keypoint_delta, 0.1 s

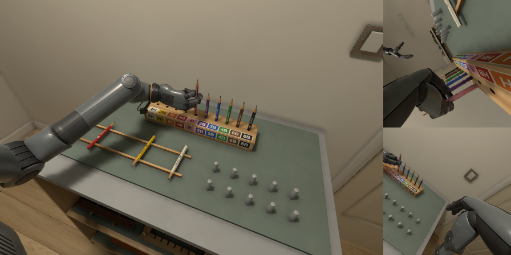R 347 230 168, 0 100 0, 33 0 94, 96, tips 17 -13 122, 29 106 123, 6 107 125, -18 107 121. L 32 417 604, 72 17 67, -68 0 73, 6, tips 17 -35 124, 24 -57 125, 6 -58 125, -14 -42 56. Base. Camera 562, 3 69 73, 100 -4 0

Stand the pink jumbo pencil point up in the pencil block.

R500500500 L501500501503501495495501503t501488496i499507498m500505498r500500500 B500500500
